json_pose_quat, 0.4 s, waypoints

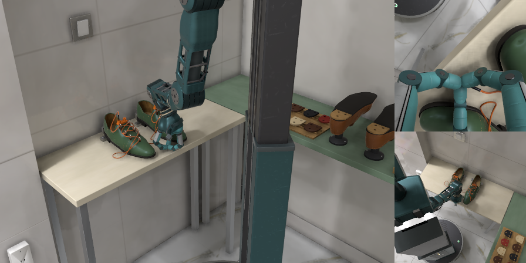R 197 -300 6, 13 -11 -98, 82 -55 17, 0, tips 0 -7 136, 8 5 137, -8 4 137. Base. Camera 148 1215 934, -4 -87 -49, -100 5 -1
{"arm": {"position": [0.197, -0.300, 0.006], "rotation": [0.080, 0.880, 0.466, 0.032], "gripper": 0.000, "thumb": [0.000, -0.007, 0.136], "index": [0.008, 0.005, 0.137], "middle": [-0.008, 0.004, 0.137]}, "base": [0.000, 0.000, 0.000]}

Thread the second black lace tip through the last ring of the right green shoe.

{"arm": {"position": [0.199, -0.301, 0.004], "rotation": [0.082, 0.881, 0.466, 0.034], "gripper": 0.013, "thumb": [0.000, -0.014, 0.137], "index": [0.013, 0.008, 0.136], "middle": [-0.013, 0.007, 0.137]}}
